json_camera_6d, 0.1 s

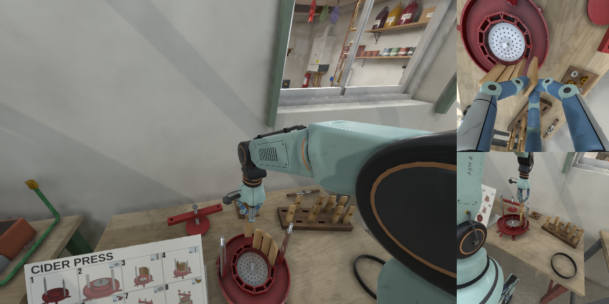R 76 223 561, 2 88 48, 2 -48 88, 5, tips 0 -15 147, 6 6 145, -6 6 144. Base. Camera 692, 0 -86 -50
{"arm": {"position": [0.076, 0.223, 0.561], "rotation": [-1.000, 0.006, 0.030, 0.023, -0.476, 0.879], "gripper": 0.005, "thumb": [0.000, -0.015, 0.147], "index": [0.006, 0.006, 0.145], "middle": [-0.006, 0.006, 0.144]}, "base": [0.000, 0.000, 0.000]}

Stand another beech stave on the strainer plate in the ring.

{"arm": {"position": [0.070, 0.245, 0.553], "rotation": [-0.986, 0.084, -0.141, -0.164, -0.464, 0.871], "gripper": 0.000, "thumb": [0.000, 0.002, 0.138], "index": [-0.010, -0.006, 0.133], "middle": [0.009, -0.006, 0.133]}, "base": [0.000, 0.000, 0.000]}
